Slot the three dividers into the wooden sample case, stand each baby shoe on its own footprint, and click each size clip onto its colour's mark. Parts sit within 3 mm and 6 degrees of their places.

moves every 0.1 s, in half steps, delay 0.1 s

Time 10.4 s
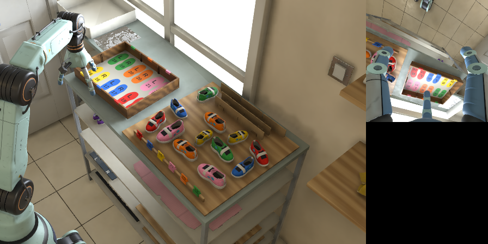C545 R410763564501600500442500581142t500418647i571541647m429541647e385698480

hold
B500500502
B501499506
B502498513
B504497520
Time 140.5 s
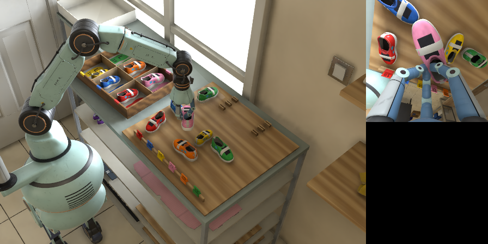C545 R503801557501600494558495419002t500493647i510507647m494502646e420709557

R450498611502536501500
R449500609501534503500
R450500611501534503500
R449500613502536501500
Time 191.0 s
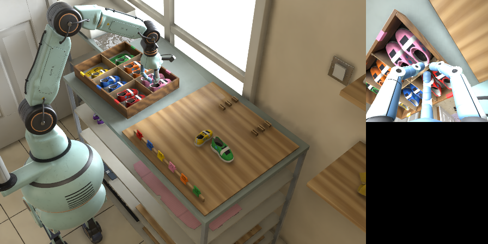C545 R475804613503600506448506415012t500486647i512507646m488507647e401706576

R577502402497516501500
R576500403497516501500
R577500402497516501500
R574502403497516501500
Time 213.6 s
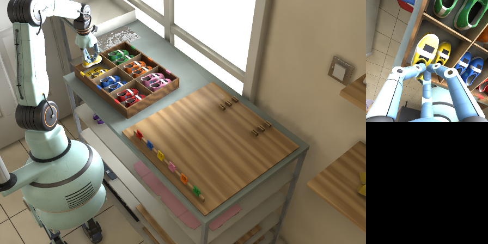C545 R397808654504600499563497422001t500489646i506504646m494503646e367703584

R501552498
R500546500
R500530500
R500518500
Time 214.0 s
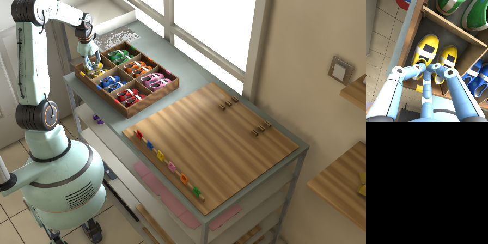C545 R397819654504600499563497422001t500489646i506504646m494503646e368705589

R500508500
R500504500
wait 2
Rt500504498i494496497m506497497
Rt500499500i499500500m501500500
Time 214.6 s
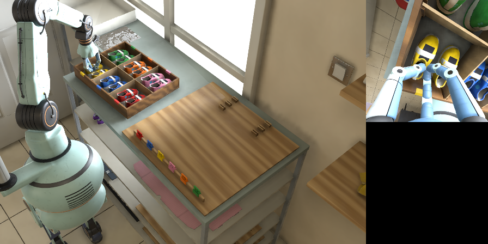C545 R398820654504600500563497422001t500489646i506504646m495503646e368706590

Rt500498500i502501500m498501500
Rt500497500i503501500m497501500
hold
hold
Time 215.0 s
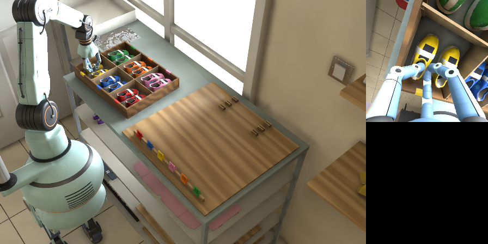C545 R398821654504600500563497422006t500486646i508505646m493505646e368706590

R500494500t500501500
R500482500t500503500
R499466502t500502500i502502500m497502500
R499452502
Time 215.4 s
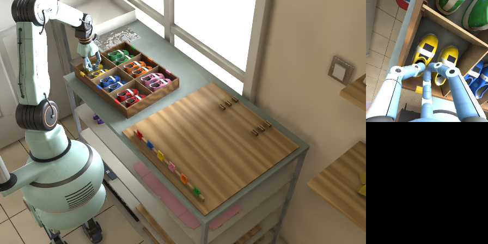C545 R397818654504600500563497422006t500487646i509505647m491505646e368706589

R504448493498496499500t500499500
R512452479498492499500i502501500
R526466461500486500500i501500500
R540486441499478502500
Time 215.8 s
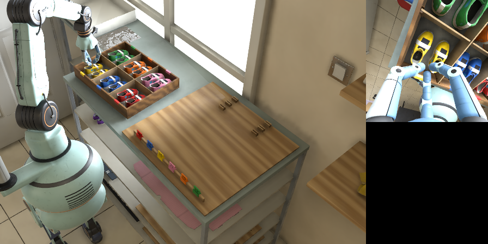C545 R399807651505600500566496425011t500487646i511507646m489507646e367702583

R553498423497472501500
R562500410497468501500
R564500400497464501500
R567500399497462501500
